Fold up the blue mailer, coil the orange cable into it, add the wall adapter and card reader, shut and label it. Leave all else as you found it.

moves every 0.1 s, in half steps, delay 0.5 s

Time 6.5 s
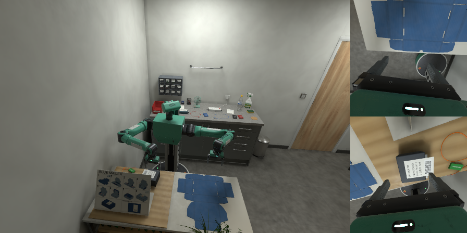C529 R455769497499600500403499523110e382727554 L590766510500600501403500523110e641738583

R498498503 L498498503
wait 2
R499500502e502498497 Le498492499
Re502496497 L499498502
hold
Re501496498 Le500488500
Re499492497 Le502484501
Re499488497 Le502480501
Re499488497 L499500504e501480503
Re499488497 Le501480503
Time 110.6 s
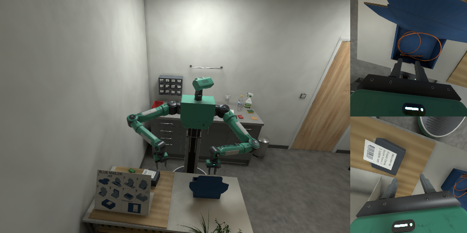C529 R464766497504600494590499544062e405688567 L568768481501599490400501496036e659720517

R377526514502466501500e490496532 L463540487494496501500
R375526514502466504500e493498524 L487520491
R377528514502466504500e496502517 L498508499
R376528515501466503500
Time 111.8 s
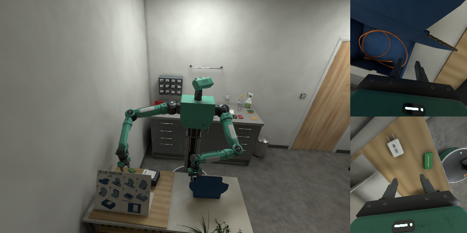C529 R387785504502600500541499591062e397689588 L542782475502599483401500489036e631728512

hold
hold
hold
hold
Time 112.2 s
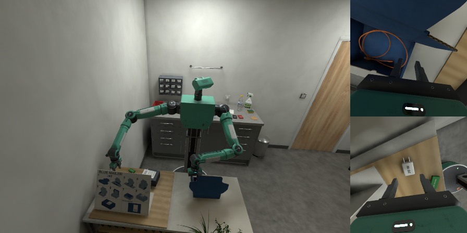C529 R373789505501600500528499596062e398692585 L543782475502599483401500489036e631728512

hold
R508496503 L503498502
R509496501 L506498502
R506496502
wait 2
R502526504 L503512499
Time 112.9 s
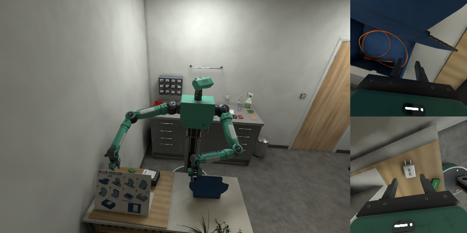C529 R372789505500600500527500596062e398692586 L543782475502599483401500489036e631728512

R504554505500498500500e512526472 L503526495
R504564505e515528467 L504534493
R502552504 L504532493
R502546504 L506530494
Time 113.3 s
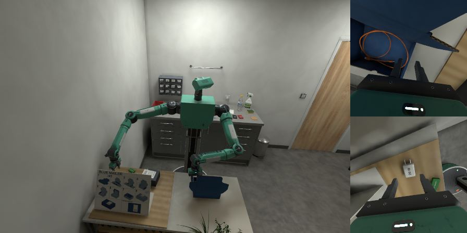C529 R373789505500600500527500596062e398692586 L543782475502599483401500489036e631728512

R502542504 L505528496
R502524504 L504516498
R503508502 L503506499
hold
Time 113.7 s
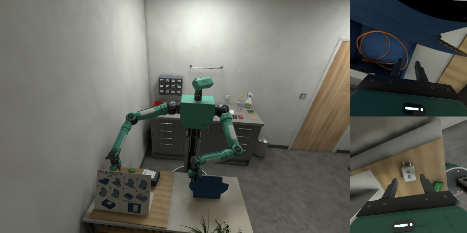C529 R373799505500600500526500596062e400697581 L543788473502599483401500489036e631730514

R503496502500500500471 L502498504500500500464
hold
hold
L502498501
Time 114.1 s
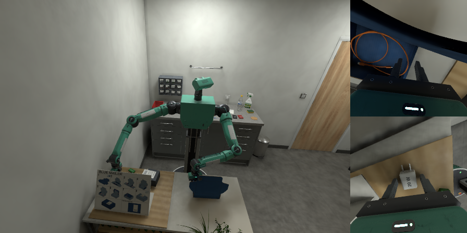C529 R373807506500600500527500596062e402700579 L544793472502599483401500489036e630732514

hold
hold
hold
hold
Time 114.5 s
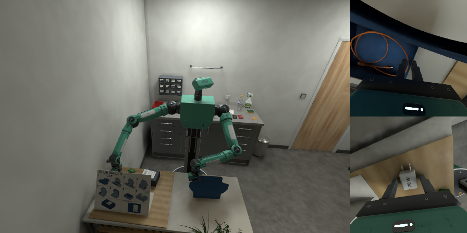C529 R373807506500600500527500596062e402700579 L544793472502599483401500489002e630732514

hold
R503496502500500500493
R503496502500500500504
hold
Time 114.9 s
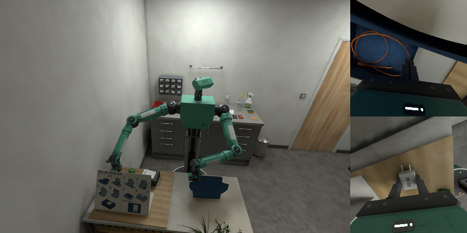C529 R373807506500600500527500596039e402700579 L544793472502599483401500489002e630732514

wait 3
R502484501 L514494505500504500500
R502468501 L526492508503508499500
R502444501 L537504510507510500500
R506426502 L537522513512512501500
R516418501 L527536513513512502500
R536420497500498500500 L513540509512510501500
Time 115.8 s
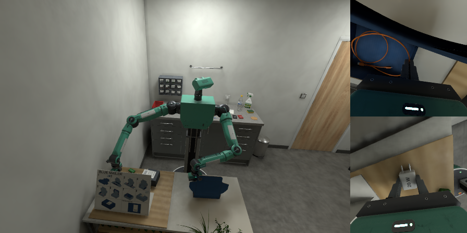C529 R373805506500600500527500596039e402700579 L545792473502599483400500491002e631731514

R572426490 L503544507509508501500
R607430485500496500500 L501546506507506500500e483510503
R638438482500496500500 L502544504504504501500
R656446480501496498500e502484487 L504534501503502499514
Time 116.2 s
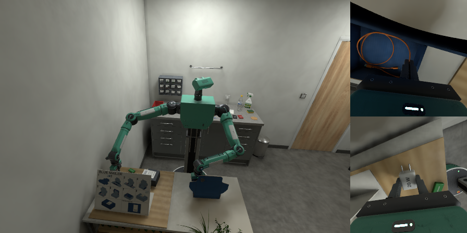C529 R374793506500600500527500596039e399693585 L551796475500600490400500498002e636732516

R666456479501494498500e507490468 L503520502
R664468478e512500453 L503500502
R656482480501496498500e518508442 L502476504
R648492481500494500500e521510437 L502448504
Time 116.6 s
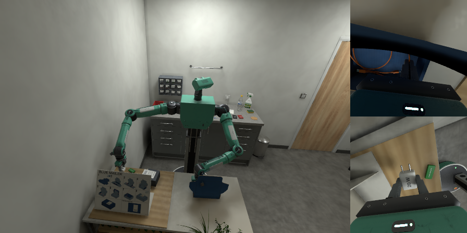C529 R398778502500600500524500597039e397688590 L551807475500600496400500503002e634735517

R639496483498494499500e526508429 L508410506
R639496483e532512425 L521380512502500501500
R638496482500496500500 L550372522504504501500
R642498483500496500500 L579376529507506500500
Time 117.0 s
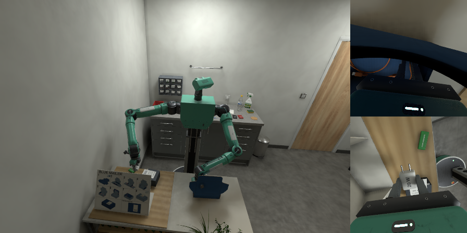C529 R427772498500600500521500598039e399687582 L551807476500600497400500503016e634735517

R642498483500494500500 L604398529510504500500
R639498483 L617420526510502500500e602456521
R638498482499494497500 L634434523e613454533
R638498482e575514411 L645444521506500499500e618454546
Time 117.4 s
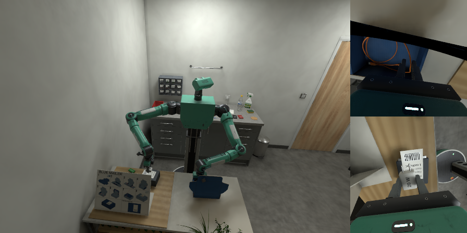C529 R455772494500600500518500598039e405689568 L555785478500600497400500504016e642728515

R638498482498496499500 L650450514507500500500
R638498482500496500500 L649450504507500500500
R637502484500494500500 L646450498506500499500
R635506483 L643450495506500499500
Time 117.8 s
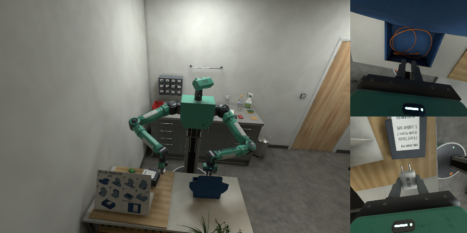C529 R483772490500600500514500599039e416693550 L579768482500600502400500506016e664718519

R632508483498496499500 L639452495
R634512484498496499500 L631454495504498498500
R633514486498496499500 L602464496e541462542
R623514486500496500500 L566476499503500499500
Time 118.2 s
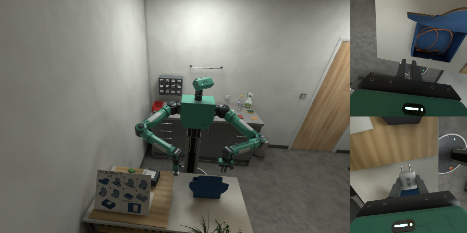C529 R512773486500600501511499599039e434696533 L609757484500600506400500507016e687709532

R602512489500496500500 L529490500
R582512493 L506494502
R554508495
R531504497
